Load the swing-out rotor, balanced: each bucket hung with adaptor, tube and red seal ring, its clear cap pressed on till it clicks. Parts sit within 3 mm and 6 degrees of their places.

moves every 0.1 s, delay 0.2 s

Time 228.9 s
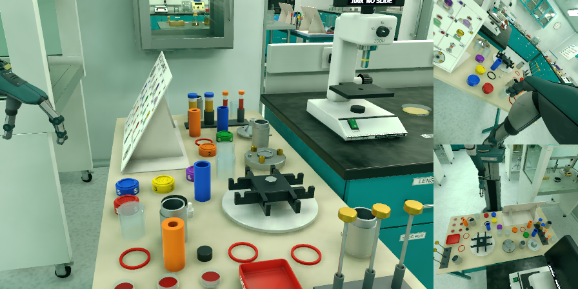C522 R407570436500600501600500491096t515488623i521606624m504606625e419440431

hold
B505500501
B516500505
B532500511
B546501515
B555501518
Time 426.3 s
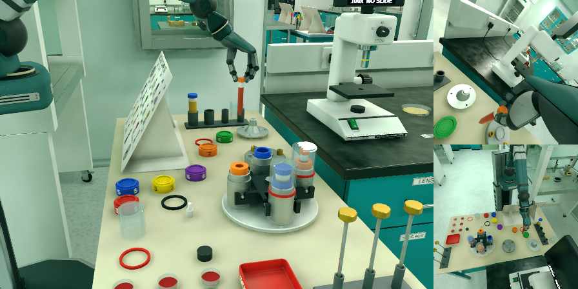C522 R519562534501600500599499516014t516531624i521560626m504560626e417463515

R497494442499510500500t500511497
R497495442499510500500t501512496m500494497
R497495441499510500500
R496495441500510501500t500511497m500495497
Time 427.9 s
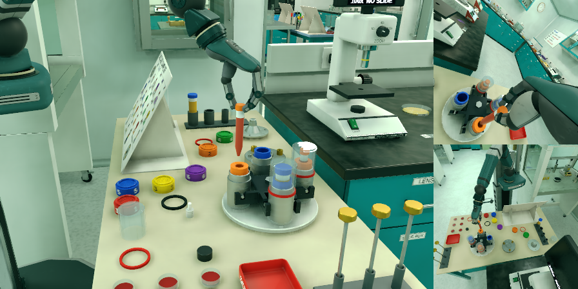C522 R513557447500600499593499463014t516531624i521560626m504560625e413462485

hold
R499499499500500499500m500496498
hold
R500500500500500500500
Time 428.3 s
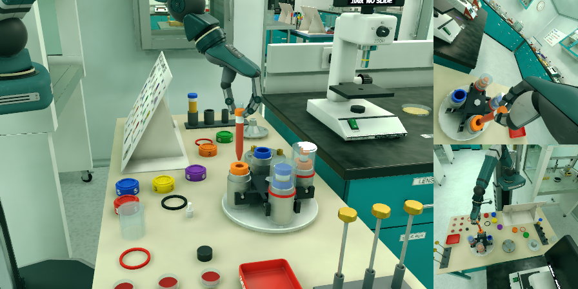C522 R513559445500600498593499462014t515530625i522559625m504560626e414463484

hold
R501503500500499501500
R502507500499498501500
R502511500499498501500
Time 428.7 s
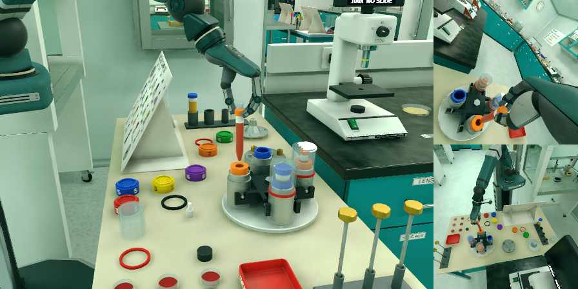C522 R513559445500600498593499462014t515530624i522559625m504560625e414463484

R502514500
R501518500
R500521500
R500526500
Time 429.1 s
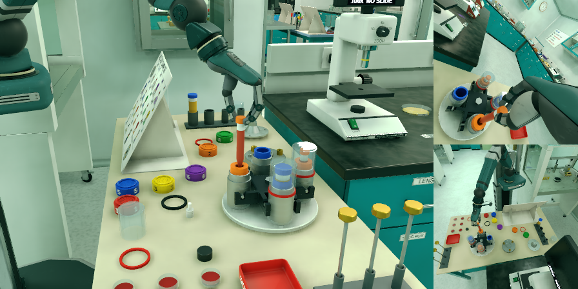C522 R514564445499600497593500464014t515530624i522559625m504560625e416465483

R500529500
R500529500
R500526500
R499521500
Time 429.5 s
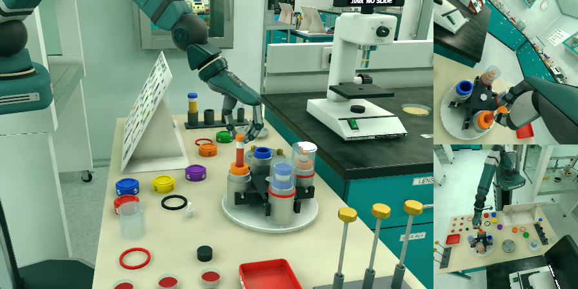C522 R514575445499600497593500464014t515530624i522559625m504560625e420469481

R499516500
R500509500
R500505500
hold
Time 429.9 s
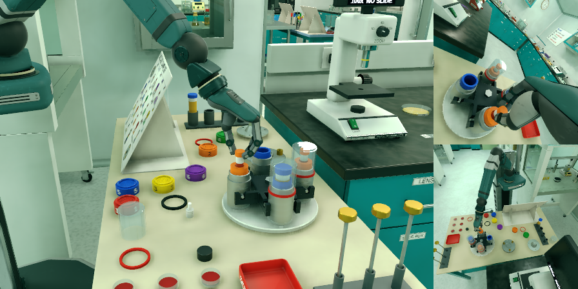C522 R514583445499600497593500464014t515530624i522559625m504560625e423473480

R500501500
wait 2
R500500500t500507498i499497499m500497499
Rt500502500i500499500m500499500
Rt500499500i500501500m500501500
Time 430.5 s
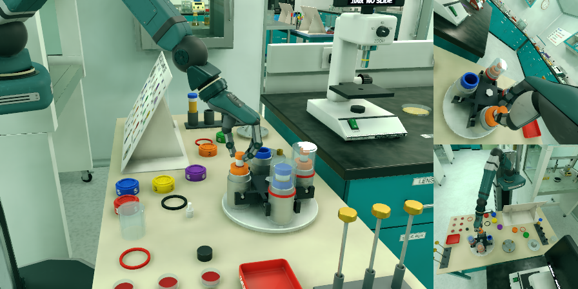C522 R514584445499600497593500464014t515530624i522559625m504560625e424474479

R500499501t500497500i500503500m500503500
R499493503t500495500i500505500m500505500
R498488508500499500500t500499500i500502500m500503500
R494486521501498501500t500494500i500508500m500508500
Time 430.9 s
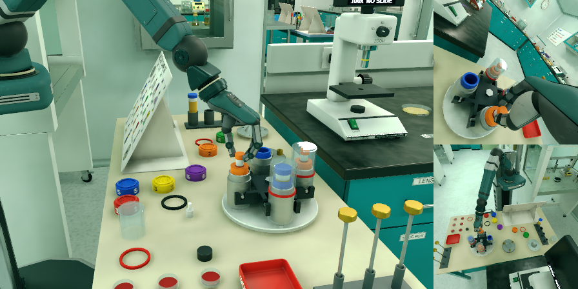C522 R514583445499600497593500464018t515529625i522561625m504562626e424474480

R491488535502497501500t500489500i500514500m500513500
R489493546503496501500
R487498552503496501500
R487501555504495502500
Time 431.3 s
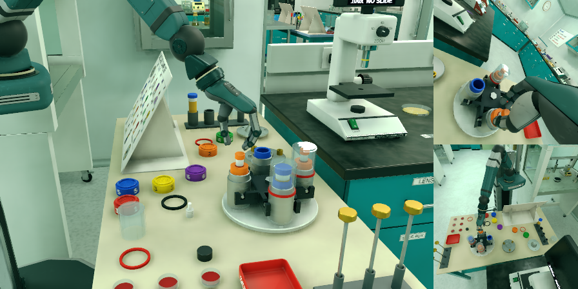C522 R512579453499600499594501467033t515522625i521570625m504570626e421469484

R487501556504495502500
R487501556503494502500
R486502556503494502500
R487501557503494502500
